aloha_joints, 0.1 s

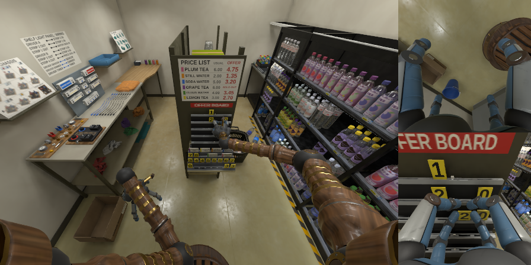R joints 37 67 -109 83 -19 -52 -121, 960 -168 277, 97 -1 -26, -19 -71 -68, 33, tips 0 -25 175, 20 0 173, 5 28 176, -28 -5 177. L joints 101 -26 -64 121 -24 -108 44, 445 354 98, 0 0 -100, 0 -100 0, 195, tips 0 110 179, 110 0 179, 0 -110 179, -110 0 179. Torso joints 544. Base. Head 0 43. Camera 120 -1 974, 73 0 -68, 0 -100 0
[1.754, -0.445, -1.125, 2.117, -0.420, -1.884, 0.763, 1.00, 0.000, 0.110, 0.179, 0.110, 0.000, 0.179, 0.000, -0.110, 0.179, -0.110, 0.000, 0.179, 0.643, 1.161, -1.901, 1.448, -0.331, -0.908, -2.119, 0.17, 0.000, -0.025, 0.175, 0.020, 0.000, 0.173, 0.005, 0.028, 0.176, -0.028, -0.005, 0.177, 0.544, 0.000, 0.000, 0.000, -0.001, 0.749]

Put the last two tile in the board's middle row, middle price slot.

[1.754, -0.445, -1.125, 2.117, -0.420, -1.884, 0.763, 1.00, 0.000, 0.110, 0.179, 0.110, 0.000, 0.179, 0.000, -0.110, 0.179, -0.110, 0.000, 0.179, 0.643, 1.161, -1.901, 1.448, -0.331, -0.909, -2.119, 0.09, 0.000, -0.025, 0.175, 0.020, 0.000, 0.173, 0.000, 0.020, 0.173, -0.020, 0.000, 0.173, 0.544, 0.000, 0.000, 0.000, -0.002, 0.750]
